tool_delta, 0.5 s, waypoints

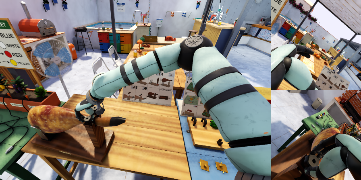R -200 396 320, 0 100 0, -100 0 5, 22, tips 11 21 104, 19 56 106, 3 55 105. L -483 221 318, 95 6 30, 29 6 -95, 81, tips 12 18 99, 18 -97 100, 4 -98 101. Base. Head -21 34. Camera 678, 1 59 80, 100 -2 0

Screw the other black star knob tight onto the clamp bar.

R501501499500500525485t510532487i497481492m501490496 L500501499t500500500i500499500m500500500 B500500500 E500501
